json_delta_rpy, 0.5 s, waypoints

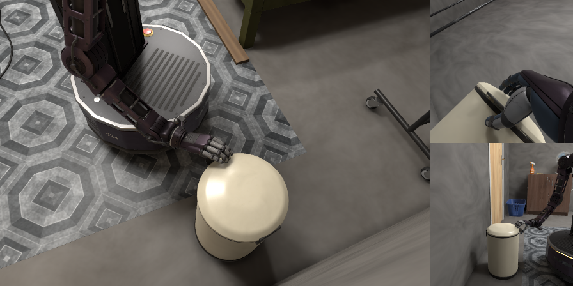R 410 -272 357, 82 -8 -56, 56 4 82, 57, tips 13 5 104, 18 75 106, 3 75 105, -11 75 102, -23 75 91. Camera 481 -662 1137, -11 47 -87, 93 37 8

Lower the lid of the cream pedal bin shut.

{"arm": {"position": {"x": -81.1, "y": 32.0, "z": 21.9}, "rotation": {"roll": 0.1, "pitch": 0.0, "yaw": 0.0}, "grip": 1.00, "thumb": {"thumb_x": 0.1, "thumb_y": -15.1, "thumb_z": -1.4}, "index": {"index_x": 0.0, "index_y": 14.4, "index_z": -1.5}, "middle": {"middle_x": 0.0, "middle_y": 14.3, "middle_z": -0.3}, "ring": {"ring_x": 0.0, "ring_y": 14.6, "ring_z": 0.1}, "little": {"little_x": -1.0, "little_y": 13.0, "little_z": -6.0}}}
